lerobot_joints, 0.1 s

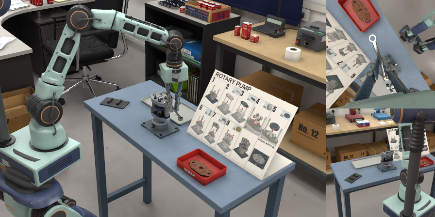R joints 16 23 -30 91 12 69 77, 421 -314 170, 1 -1 -100, -81 58 -2, 14. Torso joints 285. Base. Camera -782 -1147 981, 70 52 -49, 60 -80 2
{"j1.pos": 15.9, "j2.pos": 22.8, "j3.pos": -30.2, "j4.pos": 90.7, "j5.pos": 12.2, "j6.pos": 68.8, "j7.pos": 77.4, "grip.pos": 10, "t1.pos": 285.3, "forward.pos": 0.0, "left.pos": 0.0, "turn_left.pos": 0.0}

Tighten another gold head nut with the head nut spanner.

{"j1.pos": 13.6, "j2.pos": 21.1, "j3.pos": -32.3, "j4.pos": 93.3, "j5.pos": 12.1, "j6.pos": 69.1, "j7.pos": 87.2, "grip.pos": 0, "t1.pos": 285.3, "forward.pos": 0.0, "left.pos": 0.0, "turn_left.pos": 0.0}
